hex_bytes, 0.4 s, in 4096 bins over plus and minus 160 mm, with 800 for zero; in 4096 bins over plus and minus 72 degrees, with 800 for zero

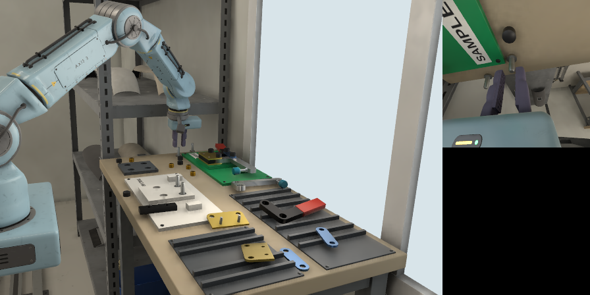R -141 311 1314, -6 99 15, -91 1 -42, 18. Base. Camera 352, 1 24 97, 100 -3 0

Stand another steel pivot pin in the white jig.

8067FE8D7800800800C11800800800
